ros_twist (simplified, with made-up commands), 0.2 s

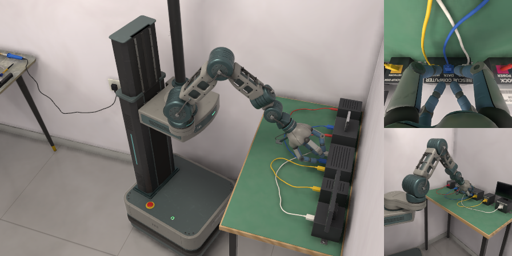R 693 85 79, 73 19 -66, 27 81 53, 34, tips 0 -33 158, 32 0 158, 0 20 155, -21 0 155. Camera 1088 -1202 1401, -47 58 -67, 81 59 -6

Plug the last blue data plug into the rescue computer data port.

twist: {linear: {x: -0.146, y: -0.041, z: 0.142}, angular: {x: 0.02, y: 0.00, z: 0.00}}
gripper: {position: 0.051}
thumb: {thumb_x: 0.000, thumb_y: 0.000, thumb_z: 0.000}
index: {index_x: 0.000, index_y: 0.000, index_z: 0.000}
middle: {middle_x: 0.000, middle_y: 0.000, middle_z: 0.000}
ring: {ring_x: 0.000, ring_y: 0.000, ring_z: 0.000}
